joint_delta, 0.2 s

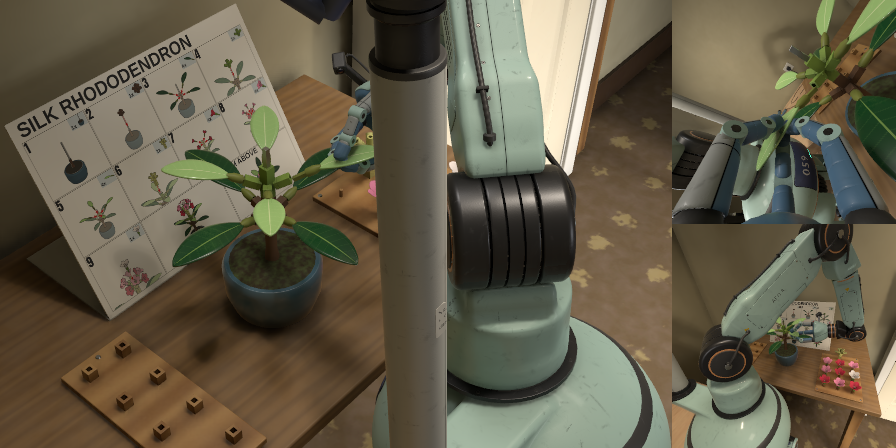R joints 46 44 111 38 102 12, 278 -89 244, -13 98 -13, 0 -13 -99, 0, tips 0 -9 145, 3 6 143, -7 3 146. Torso joints 309. Base. Camera -371 667 1016, 49 -56 -66, -75 -66 0

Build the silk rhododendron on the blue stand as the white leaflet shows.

R493503499504498499516t502523484i482485483m517483485 B500500500
